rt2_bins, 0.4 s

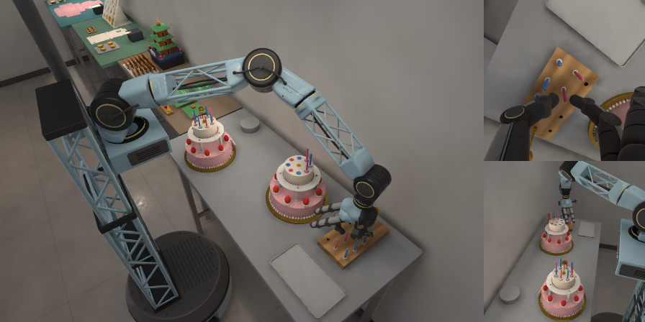R 598 -609 97, -5 7 -100, -57 81 9, 19, tips 0 -22 175, 30 123 159, 0 20 178, -30 125 157. Camera 21 -992 1075, 32 65 -69, 86 -50 -8

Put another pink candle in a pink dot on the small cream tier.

0 128 128 124 128 128 128 223 128 128 128 128 128 128 128 128 128 128 128 128
